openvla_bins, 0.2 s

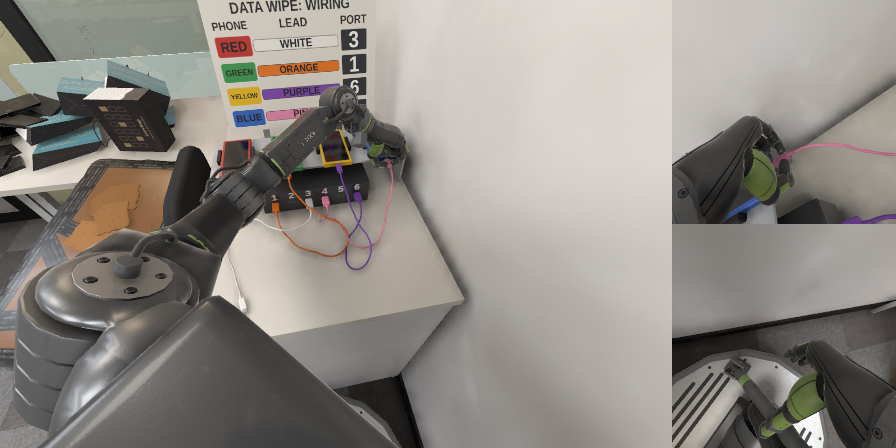R 190 802 663, -39 18 90, 71 68 17, 96, tips 15 -12 123, 21 106 124, 4 106 125, -13 107 122, -28 104 102. L 139 -151 715, 15 59 79, -97 24 1, 1, tips 17 -36 106, 18 -58 108, 6 -45 63, -10 -43 56, -22 -42 51. Base. Head 37 50. Camera 1434, 0 -64 -77

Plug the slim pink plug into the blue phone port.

128 128 128 128 128 128 255 128 128 128 128 128 128 128 128 128 128 128 128 128 128 128 128 127 128 128 128 128 1 128 128 128 128 128 127 128 128 128 128 128 128 128 128 128 128 128 128 128 128
